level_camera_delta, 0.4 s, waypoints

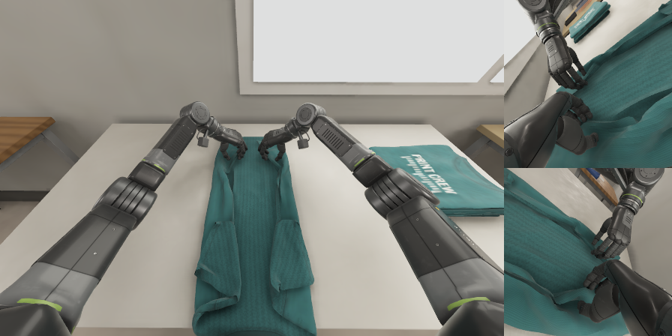R 76 489 491, 0 100 6, -98 -1 18, 29, tips 15 24 124, 21 68 125, 4 69 125, -12 65 122, -27 69 109. L -70 489 495, 0 100 4, -98 1 -18, 29, tips 15 -24 124, 21 -68 125, 4 -68 125, -12 -67 122, -27 -69 109. Base. Head 0 42. Camera 1309, 0 75 66, 100 0 0

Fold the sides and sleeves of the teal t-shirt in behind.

R500500500500500500489t500505500i500494500m500494500r500491500l500492500 L500500500500500500489t500494500i501506500m500506500r500509500l500508500 B500500500
